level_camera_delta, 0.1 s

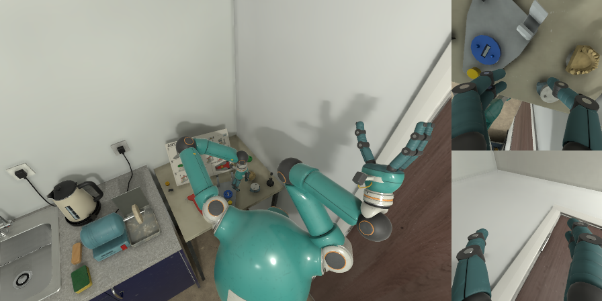R 354 363 405, 11 -77 63, 35 -56 -75, 126, tips 0 -75 146, 12 74 147, -12 74 147. L 37 1120 806, 0 100 1, 69 -1 73, 68, tips 0 43 145, 12 -42 146, -12 -42 146. Base. Camera 2045, -4 72 70, 100 5 0

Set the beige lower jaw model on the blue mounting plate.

R500500500i500500500m500500500 L535497535500507500501t500500500i500500500m500500500
